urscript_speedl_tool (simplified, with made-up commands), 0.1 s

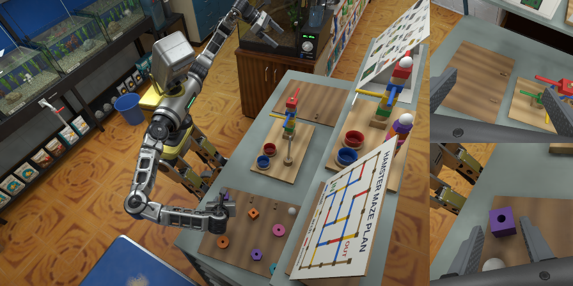R -115 961 519, 3 64 77, 100 0 -4, 47. L 185 602 1093, 72 64 -27, -35 0 -94, 110. Base. Camera 1010, -12 75 65, 99 16 0

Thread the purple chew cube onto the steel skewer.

right: speedl(in_tool([-0.003, 0.002, 0.085, 0.00, 0.00, 0.00]), a=5)
right: rq_move(146)
left: speedl(in_tool([0.000, 0.000, 0.000, 0.00, 0.00, 0.00]), a=5)
left: rq_move(0)
set_base([0.000, 0.000, 0.00])
